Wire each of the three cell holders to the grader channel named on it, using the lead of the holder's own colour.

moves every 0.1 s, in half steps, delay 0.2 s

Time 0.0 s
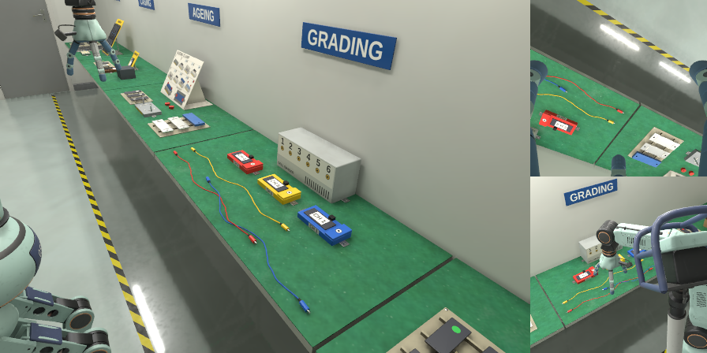C531 R372562523500600501445499584142t500418647i571541647m429541647e336503444

hold
B503498500
B511493500
B523487500
B534481500
B543476500
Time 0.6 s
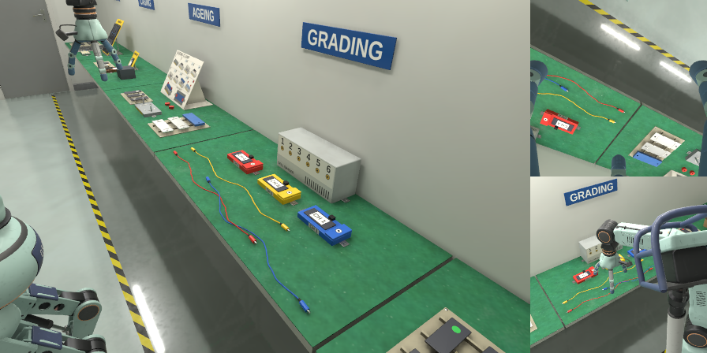C531 R374562523501600501445500584142t500418647i571541647m429541647e338503444

B549472500
B553469500
B555468500
B554469500
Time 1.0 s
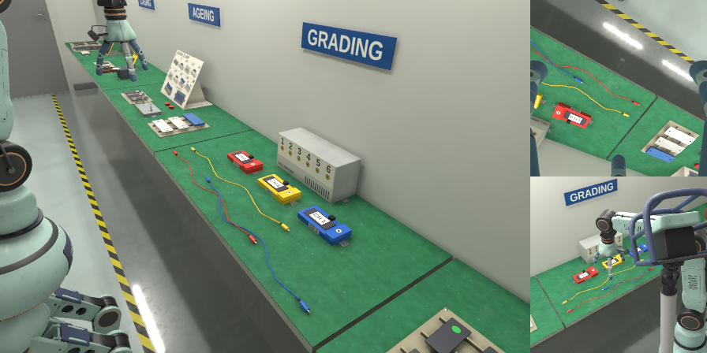C531 R397562524500600501445499584142t500418647i571541647m429541647e358503446

B550472500
B543475499
B535480499
B526485500
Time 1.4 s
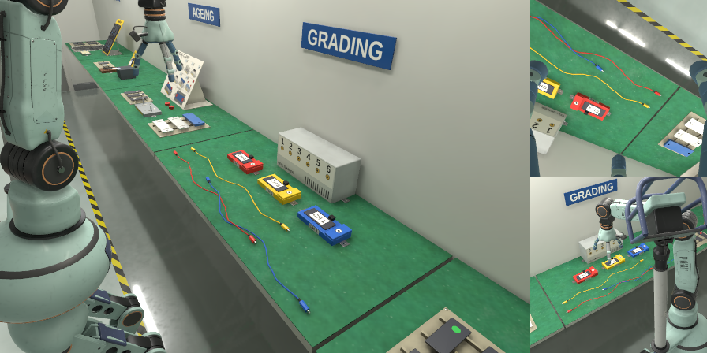C531 R424562526500600501445499584142t500418647i571541647m429541647e385503447

B515491500
hold
hold
hold
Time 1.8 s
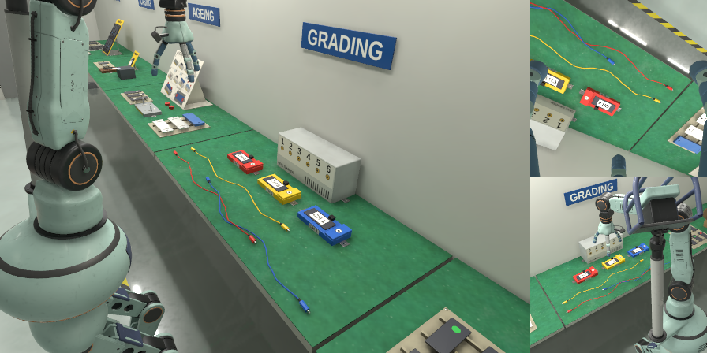C531 R436563526500600501445499584142t500418647i571541647m429541647e399503448

hold
hold
hold
hold
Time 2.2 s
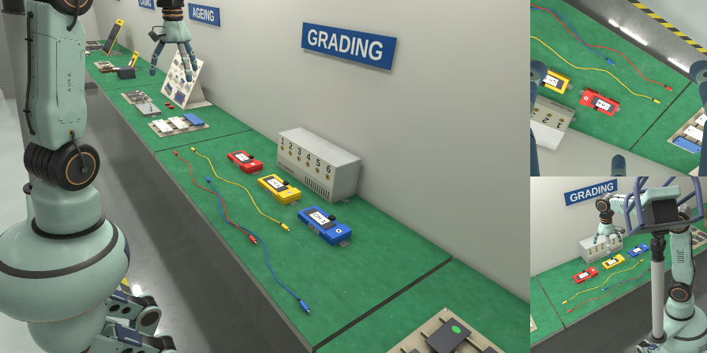C531 R435562526500600501445499584142t500418647i571541647m429541647e398503448

hold
hold
hold
hold
hold
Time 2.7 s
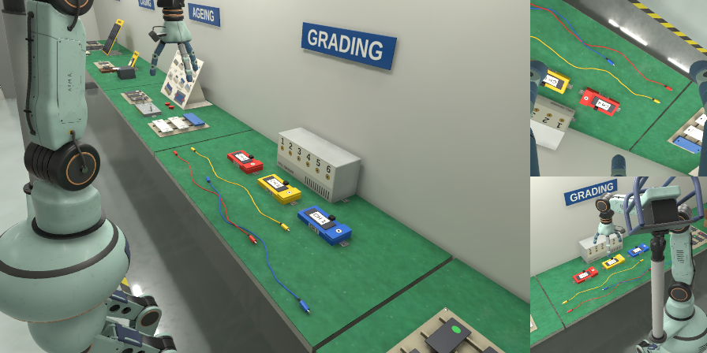C531 R435562526500600501445499584142t500418647i571541647m429541647e398503448

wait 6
R512514492t500509500i492495500m508495500
R527528483498500498500t500512500i490494500m510494500
R543544473494500497500t500511500i490495500m510495500
R555556465492498497500t500508499i491495499m509495499
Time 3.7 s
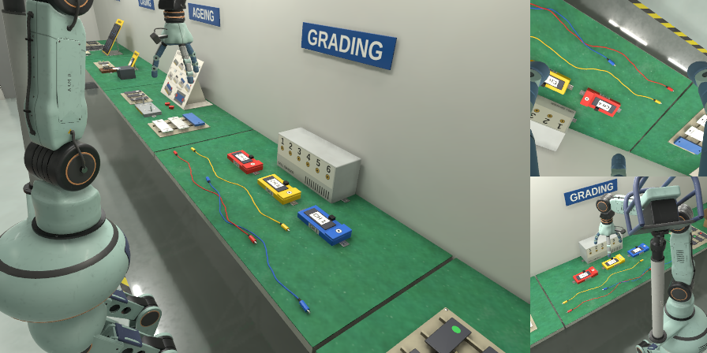C531 R437564525500600501445500584138t500423647i567538647m434538647e398503447

R560564462493498495500t500506500i491495500m509495500
R562566458491498492500t500505500i491494500m509494500
R565568457489498492500t500506500i490494500m510494500
R566568459489498492500t500507500i490494500m510494500
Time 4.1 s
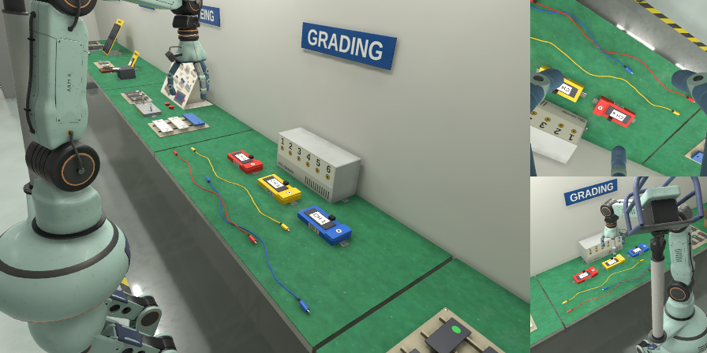C531 R449577518503600496444505583112t500434647i555532647m445532647e400504448

R564568459490498490500t500508500i490495500m510495500
R564568459488498490500t500508500i490494499m510494499
R564568459488498490500t500508500i490494495m510494495
R564570459488498490500t500508500i490494491m510494491
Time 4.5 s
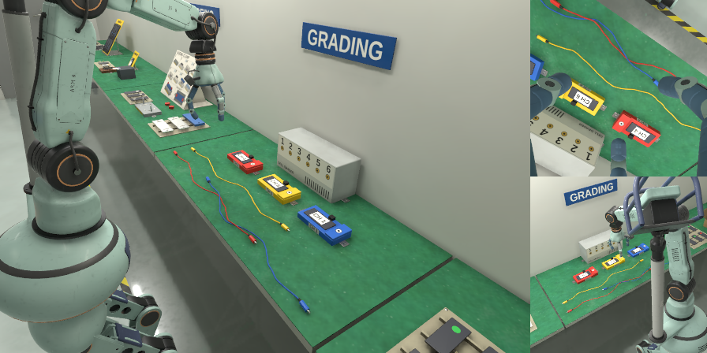C531 R463592508509599488444515581089t500442647i543525647m457525647e404505452

R564568461488498490500t500509500i488493487m512493487
R564568459486498489500t500511495i490494490m510494490
R564568459488498490500t500512492i490495494m510495494
R564570459488498490500t500512489i493496498m507496498
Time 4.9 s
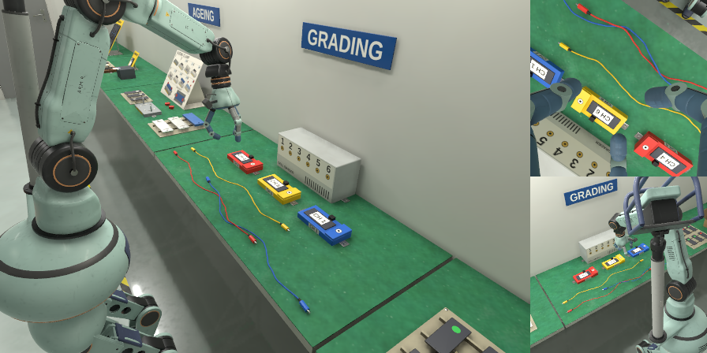C531 R478607499516596479444527579060t500453647i529517636m471517636e411509457

R564570459488498490500t500513490
R564568461487498492500t500510493
R566568461489496492500t500507497
R566570459490496490500t500505499
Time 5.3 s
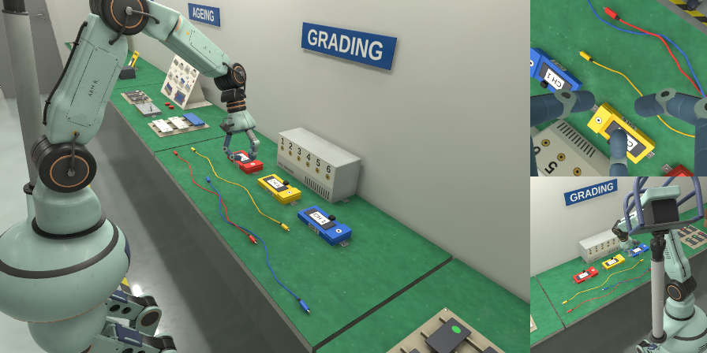C531 R492622490522593470445537575037t500469635i521512632m479512632e421514462

R564572459492498490500t500498502i498499499m502499499
R558574461491500492500t500501500i490494495m510494495
R546574468493498495500t500503499i500500501m500500501
R535570474495498495500i502501501m498501501
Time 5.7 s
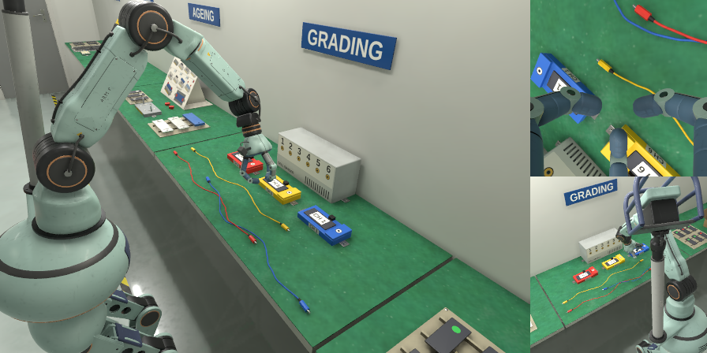C531 R506637481528589464446546571033t500473634i520512632m480511632e433523467

R522558481
R510542488
R503524494500500498500
hold
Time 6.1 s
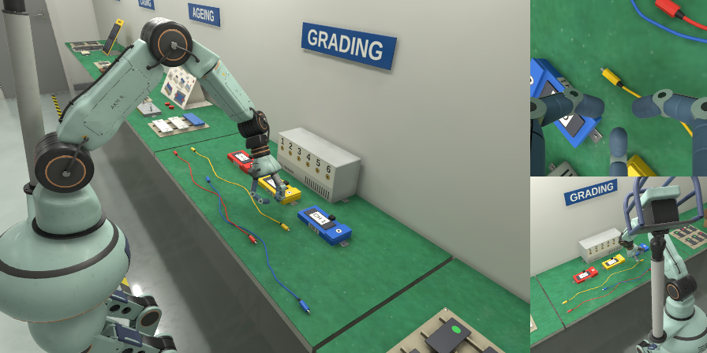C531 R513651475530587461447549569030t500477632i520511632m480511632e443532470

hold
hold
R507510493
R515522482500502500500
R521532475500504500500
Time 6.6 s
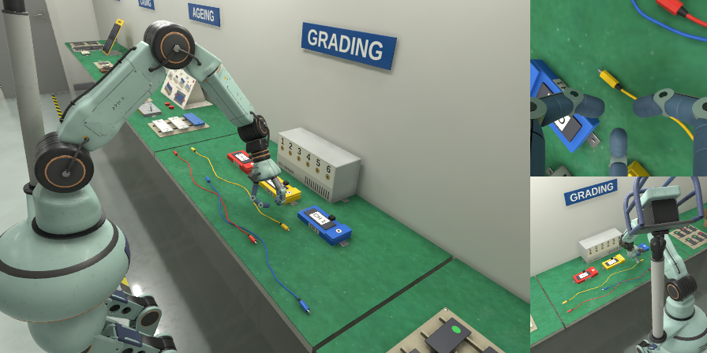C531 R513653475530587461447550569031t500477632i520512632m480512632e445534470

R523534474500506498500
R520536477
R516536478500502500500
R511530486
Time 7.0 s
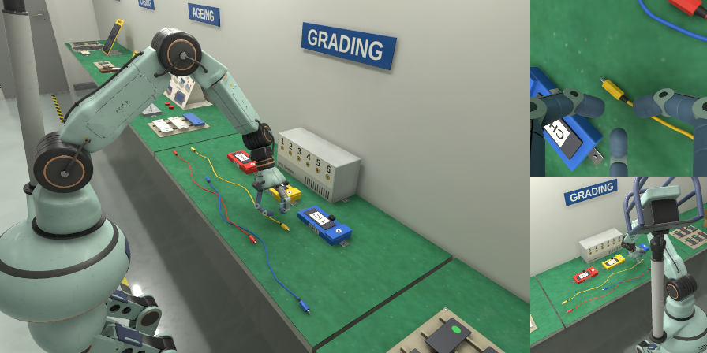C531 R517659470529587460449550570031t500477632i520512632m480512632e449539469

R508526491
R503520494
R500516498
R500508500
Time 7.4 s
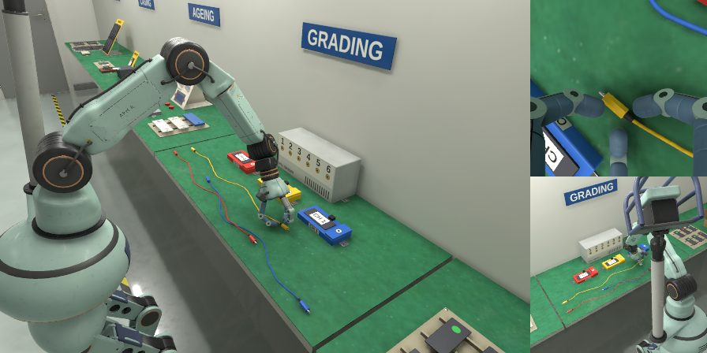C531 R520666467529587460450550571031t500477632i520512632m480512632e453544469

Ri500501501m500501501
R500504498
hold
Rt500505500i496499501m504499501
R502506498
R503508496
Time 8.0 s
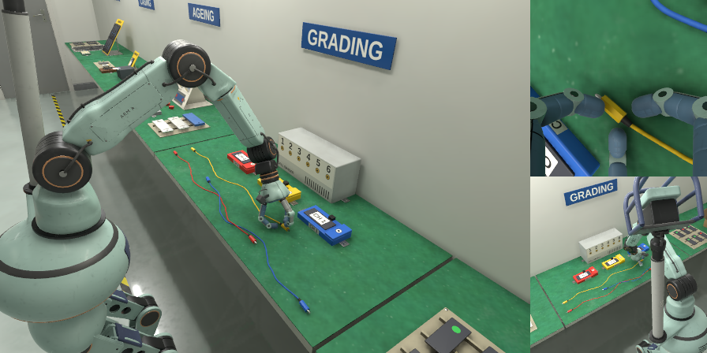C531 R520667467529587460449550571030t500477632i520511632m480510632e454545469

Rt500503501i496499501m504499501
R501506496498500500500t500503501i496499501m504499501
Ri496499501m504499501
Rt500503500i496498500m504498500
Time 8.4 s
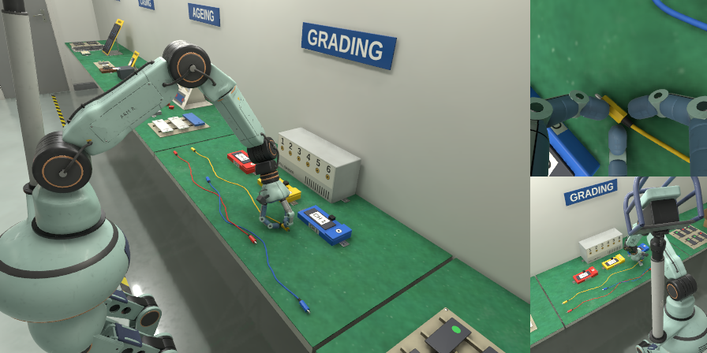C531 R520668467529587460449549571021t500482632i517508632m483508632e454545469

R500508500t500503501i495498500m504498500
Ri495498500m501500500
Rt500499500i499500499m501500499
Rt500501499i497499497m504498497
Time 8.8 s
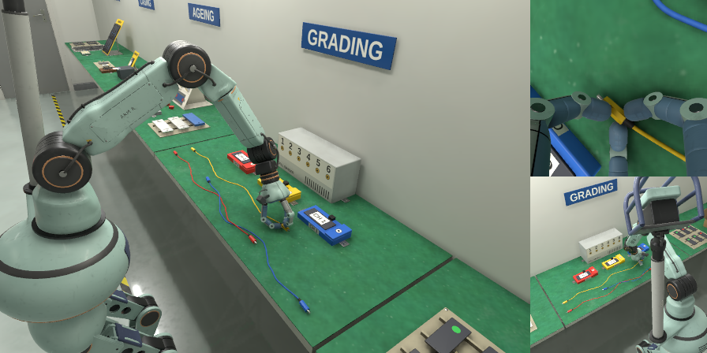C531 R520667467530586459450550570014t500483632i513507633m487507633e454545469

Rt500502498i496498496m505497496
Rt500503499m505498497
Ri496499498m504498498
R500504498t500501501
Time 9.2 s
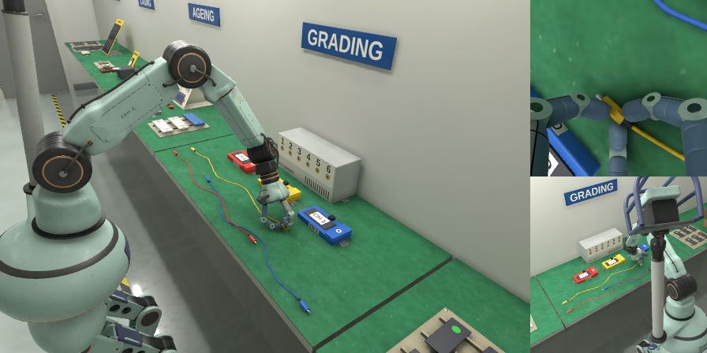C531 R520668467530586459450550570014t500483631i512506632m488506632e454545469

R500498498
R500490498
R500480500
R498476502t500502500i496498498m505498498
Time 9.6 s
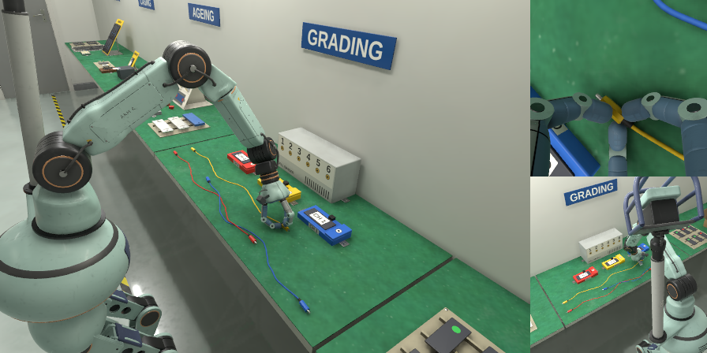C531 R520668467530587460450550570012t500485630i512506632m488506632e454545469

R498486502
Ri497499499
hold
hold
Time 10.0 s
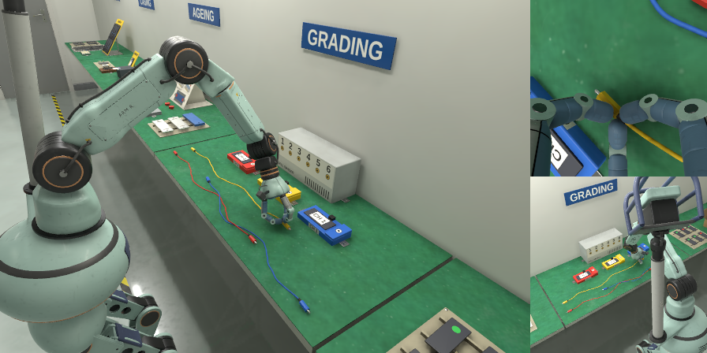C531 R520664467529587459450550570007t500486631i510505631m490504631e453542469

R500478500t500501499i496499497m504499497
R501456504502500502500t500502499i495498497m505498497
R503442515514500511500
R508432526527500519500
